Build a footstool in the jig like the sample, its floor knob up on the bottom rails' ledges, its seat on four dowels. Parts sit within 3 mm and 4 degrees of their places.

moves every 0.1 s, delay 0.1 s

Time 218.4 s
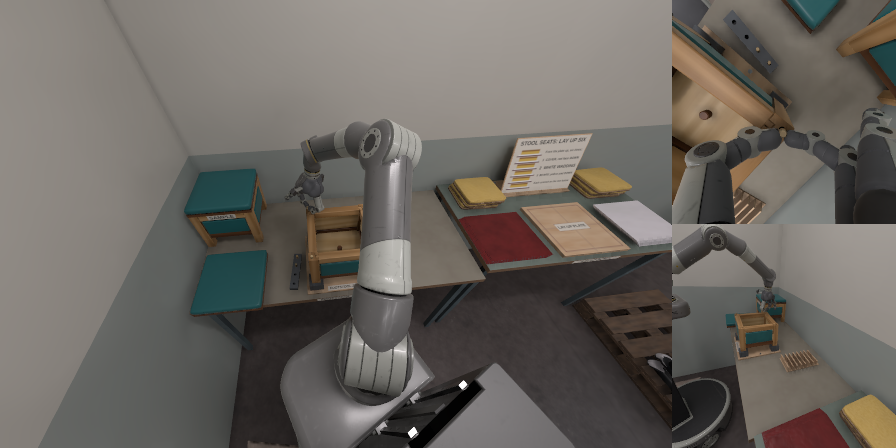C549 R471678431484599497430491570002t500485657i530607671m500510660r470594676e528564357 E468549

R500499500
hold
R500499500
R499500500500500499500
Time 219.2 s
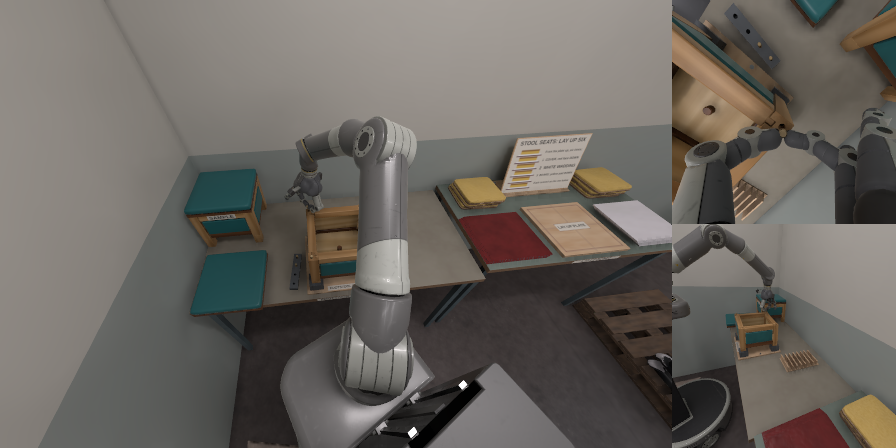C549 R471678431494600502429494570002t500485657i530607671m500510660r470594676e521562356 E468549

R499502501503500493500
R499502501
R501502500501500499500
R501502500e502502502
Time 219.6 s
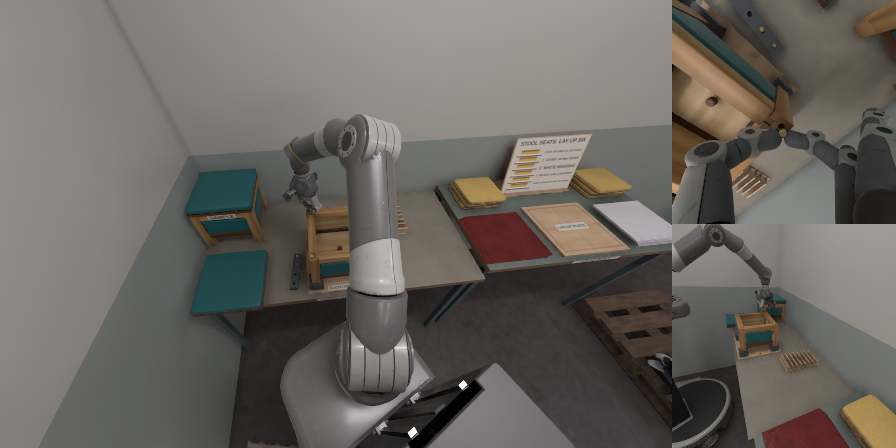C549 R471679431503600506428498570002t500485657i530607671m500510660r470594676e516561355 E468549

hold
R501502501
hold
R500502500
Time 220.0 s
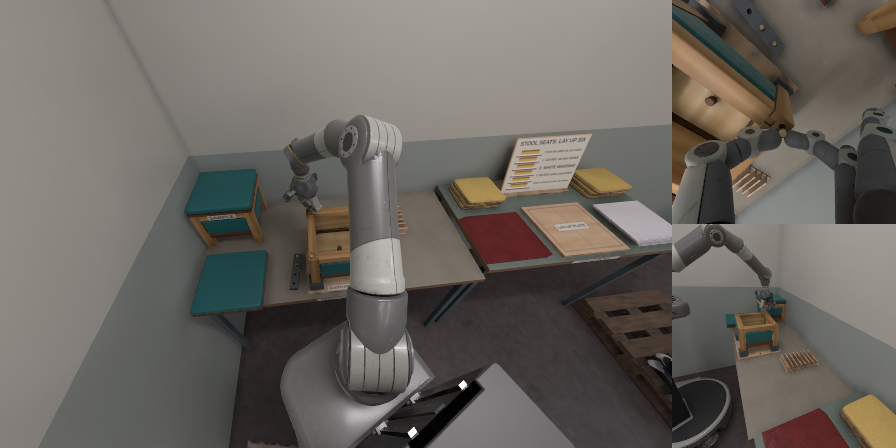C549 R471680431503600506428498570002t500485657i530607671m500510660r470594676e517562356 E468549

hold
R501503501
R500504501
R500505500
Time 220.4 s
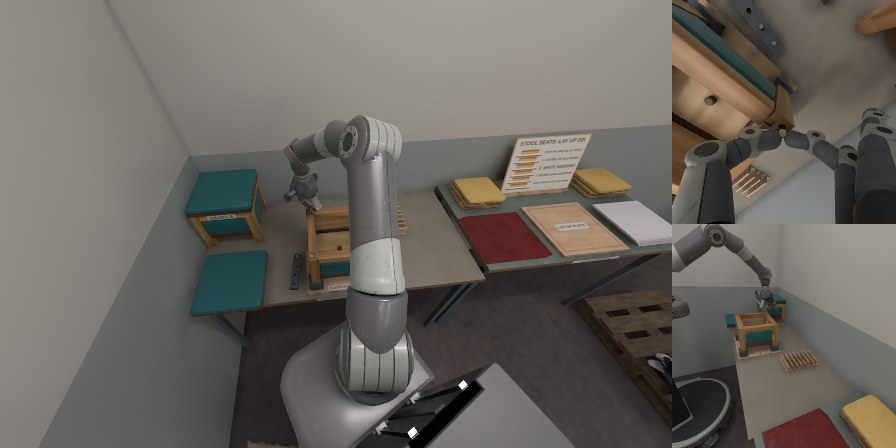C549 R471680432503600506428498570002t500485657i530607671m500510660r470594676e517562357 E468549

R500507500
R500509500
R501508500
R502505501
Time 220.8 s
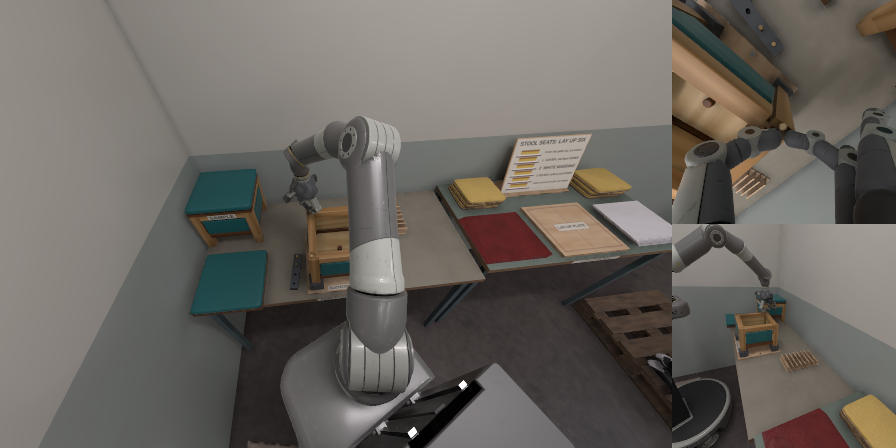C549 R471681431503600506428498570002t500485657i530607671m500510660r470594676e517563357 E468549

hold
hold
R502496501
R502490501
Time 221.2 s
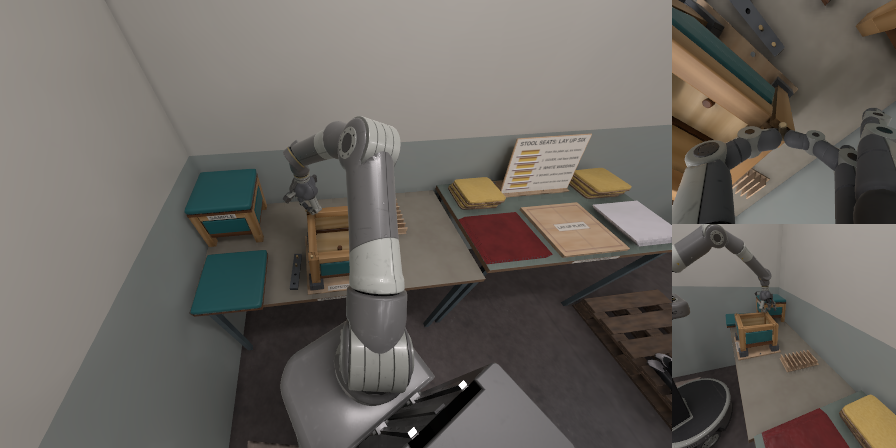C549 R471680431503600506428498570002t500485658i530607671m500510660r470594676e517562356 E468549

R501488500
R500490500
hold
hold
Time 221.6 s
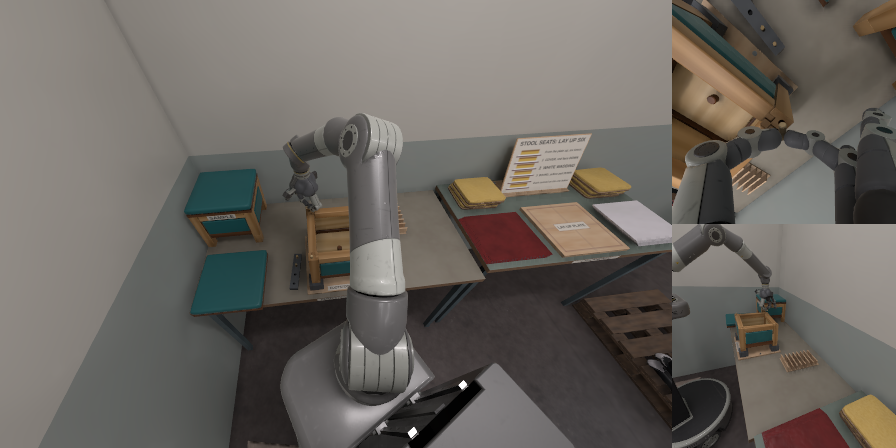C549 R471677432503600506428498570002t500485658i530607671m500510660r470594676e517561355 E468549

hold
hold
R500501498505500497500
R500503498510500494500
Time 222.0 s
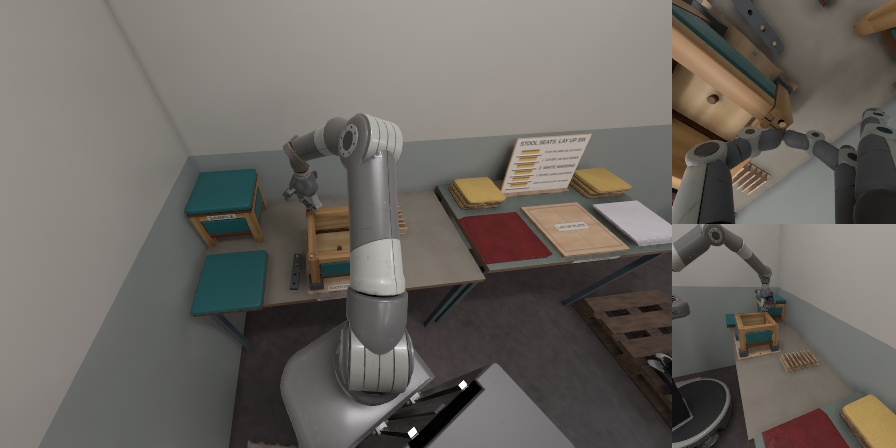C549 R471677431504600509428497570002t500485658i530607671m500510660r470594676e516560354 E468549

R499503496513500492500
R498503497512500492500
R499503498508500495500
R500503500
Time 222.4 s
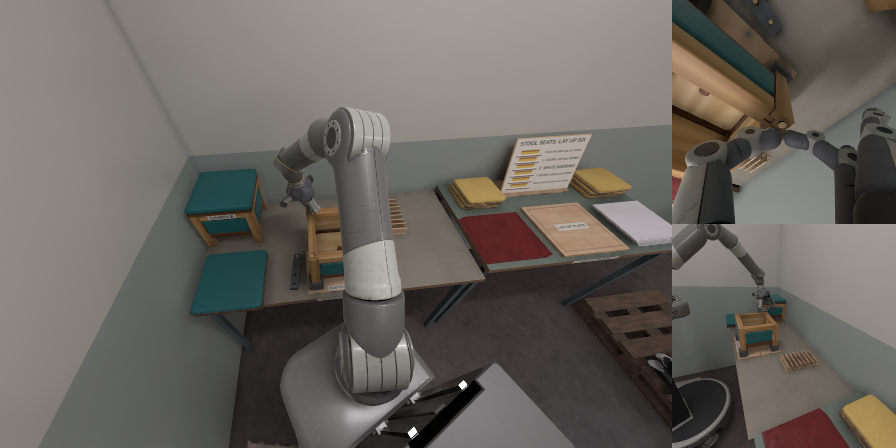C549 R471679431514596524428494569002t500485658i530607671m500510660r470594676e509555350 E468549

R501502501
R501502500
R500502500
R501502501
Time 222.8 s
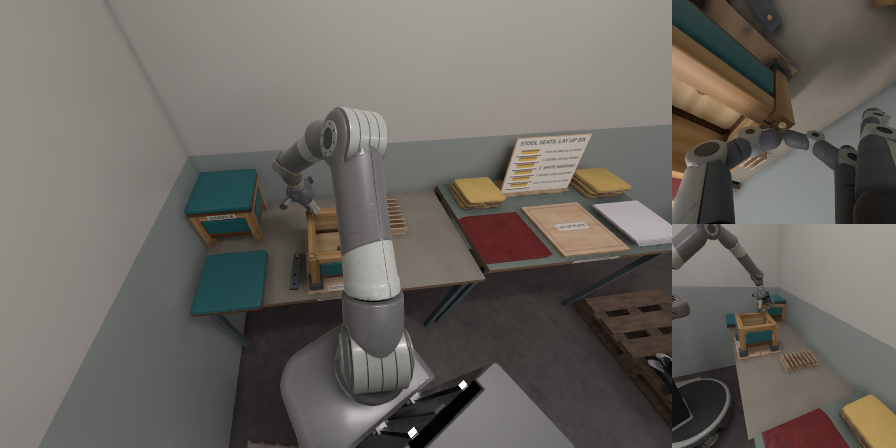C549 R472680431514596525428493569002t500485658i530607671m500510660r470594676e509555350 E468549

hold
R501501501
R501502501
hold
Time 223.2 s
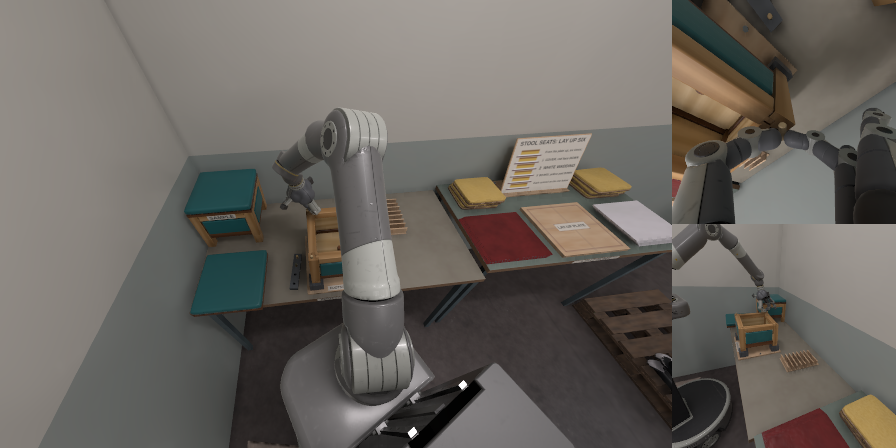C549 R472680432515596525428493569002t500485658i530607671m500510660r470594676e509555350 E468549

R501502500
R500502500
R499503499
R499503499
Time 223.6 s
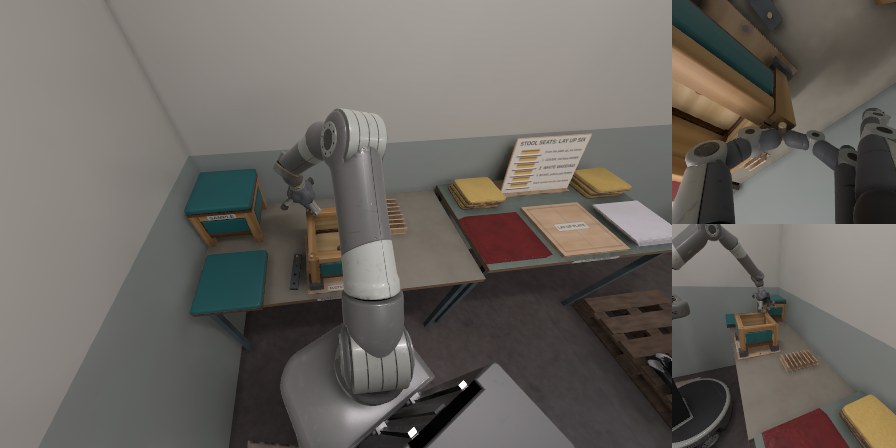C549 R472681432515596525428493569002t500485658i530607671m500510660r470594676e508556351 E468549

hold
hold
Rt500509494m500485491
R500501499t500501500m500499500
